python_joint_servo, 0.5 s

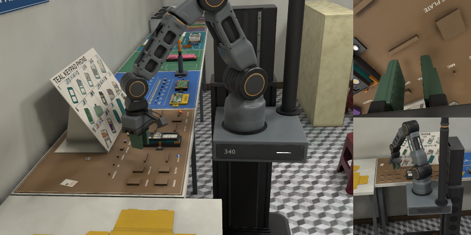R joints 59 18 121 0 40 -130, 255 -327 63, 0 -1 -100, 94 -34 1, 23. Torso joints 486. Base. Camera 1191 -41 580, -90 -16 -41, -15 99 -6
arm.servo_j([1.033, 0.320, 2.114, -0.001, 0.698, -2.261])
arm.gripper.move(0.023)
torso.move(0.486)
base.move(0.000, 0.000, 0.000)

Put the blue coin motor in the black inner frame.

arm.servo_j([1.110, 0.338, 2.081, -0.009, 0.717, -1.364])
